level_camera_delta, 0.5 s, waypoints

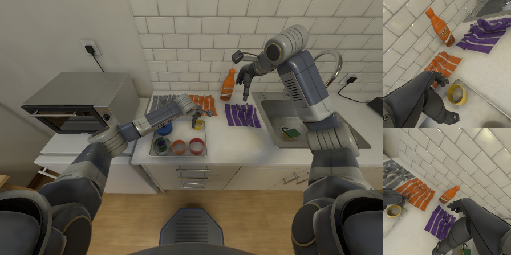R 214 330 467, 0 100 0, 0 0 100, 96, tips 15 -12 123, 21 106 124, 4 106 125, -13 107 122, -28 104 102. L 26 554 489, 0 100 -1, -35 -1 -94, 75, tips 15 -1 125, 24 -91 126, 7 -92 125, -10 -40 66, -21 -39 59. Base. Head 0 52. Camera 1539, 0 79 62, 100 0 0

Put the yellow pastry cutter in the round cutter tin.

R500500500 L512508509501500500499t500500500i500500500m500500500l500500500 B500500500
